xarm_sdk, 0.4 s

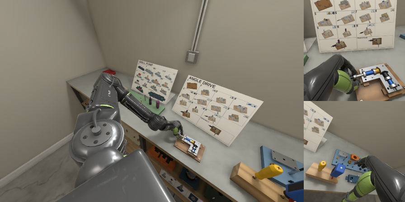R 457 -192 314, 0 0 -100, 100 0 0, 96, tips 15 -12 123, 21 106 124, 4 106 125, -13 107 122, -28 104 102. L 412 251 31, 21 -51 -83, -92 -38 0, 10, tips 15 -28 124, 15 -63 125, 7 -43 71, -10 -41 62, -21 -39 57. Base. Head 55 40. Camera 71 70 593, 44 63 -64, 82 -57 0
right.set_servo_cartesian([456.9, -191.7, 314.2, -179.8, 0.0, 90.0])
right.set_gripper_position(850)
right.move_thumb(15.0, -12.0, 123.1)
right.move_index(21.1, 105.7, 124.2)
right.move_middle(4.0, 106.3, 125.3)
right.move_ring(-12.5, 106.7, 121.6)
right.move_little(-28.1, 104.4, 102.2)
left.set_servo_cartesian([411.5, 250.5, 31.5, -179.9, -33.6, -67.5])
left.set_gripper_position(86)
left.move_thumb(15.0, -28.4, 124.0)
left.move_index(15.4, -63.4, 125.4)
left.move_middle(6.5, -42.8, 71.5)
left.move_ring(-10.0, -41.5, 61.9)
left.move_little(-21.3, -39.0, 56.9)
base.move(0.0, 0.0, 0.0)
head.move(55.2, 39.9)

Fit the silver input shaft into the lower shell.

right.set_servo_cartesian([456.4, -191.5, 314.5, -179.9, 0.0, 90.0])
right.move_thumb(14.9, -12.0, 123.1)
left.set_servo_cartesian([404.9, 267.3, 33.6, -179.9, -33.7, -67.6])
left.set_gripper_position(72)
left.move_thumb(15.0, -30.4, 124.0)
left.move_index(15.2, -63.1, 125.3)
left.move_middle(6.5, -43.8, 74.4)
left.move_ring(-10.0, -41.5, 63.9)
left.move_little(-21.2, -38.8, 59.6)
base.move(0.0, -0.1, 0.0)
head.move(55.1, 39.9)
